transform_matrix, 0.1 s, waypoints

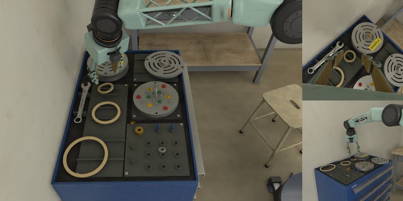R 1160 -283 92, 18 -32 -93, -79 -61 5, 80. Camera 991 469 763, -1 -67 -74, -100 1 0
matrix: 0.580 -0.794 0.184 1.160 -0.727 -0.606 -0.323 -0.283 0.368 0.053 -0.928 0.092; gripper: 0.080

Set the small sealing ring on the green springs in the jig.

matrix: 0.563 -0.804 0.192 1.171 -0.729 -0.593 -0.343 -0.283 0.390 0.053 -0.920 0.054
